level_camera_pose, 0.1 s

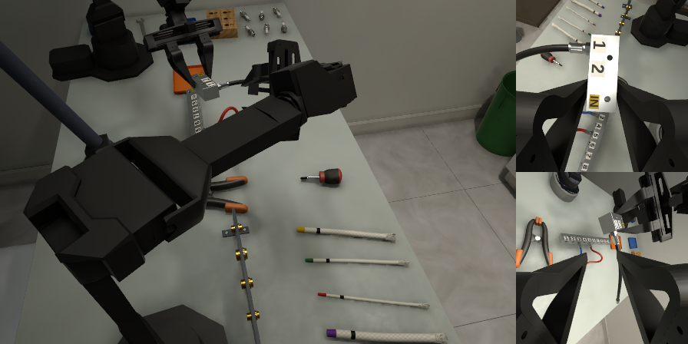R -16 406 519, -58 55 60, -2 -74 67, 35. L -114 438 609, 33 71 -62, -88 -1 -48, 30. Camera 672, 0 76 65, 100 0 0
R496601380442555560498426567035 L472609402533571438412499452030

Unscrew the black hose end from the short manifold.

R495601384440561552485428567035 L472609402533571438412499452026
